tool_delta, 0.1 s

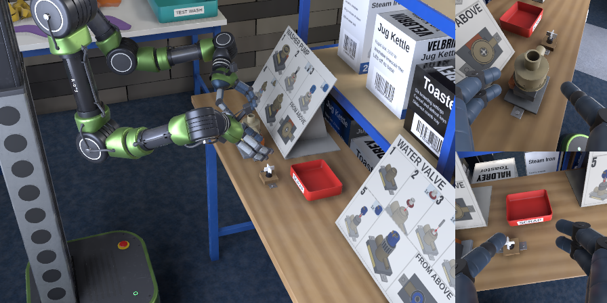R 86 877 1265, 77 62 17, 23 0 -97, 60, tips 0 -40 145, 12 38 146, -12 38 146. L 36 927 1542, 48 58 -66, -81 0 -59, 73, tips 0 46 146, 12 -45 146, -12 -45 146. Base. Camera 1904, -1 58 82, 100 1 0

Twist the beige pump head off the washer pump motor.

R500500500500500500501t500500500i500500500m500500500 L499499538493499506501t500500500i500500500m500500500 B500500500
